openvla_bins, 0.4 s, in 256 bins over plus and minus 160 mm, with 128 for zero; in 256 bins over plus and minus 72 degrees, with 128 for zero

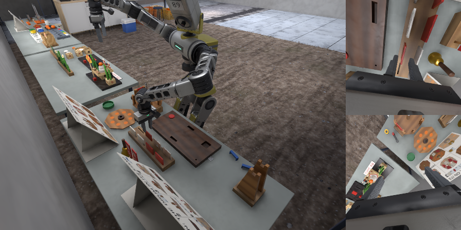R -416 -466 1102, 2 78 63, 9 63 -77, 110. L -138 72 1012, 2 78 63, -77 41 -49, 29. Base. Camera 800, -1 -78 -63

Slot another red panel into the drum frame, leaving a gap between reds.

128 128 128 128 128 128 255 129 142 140 128 128 128 67 128 128 128
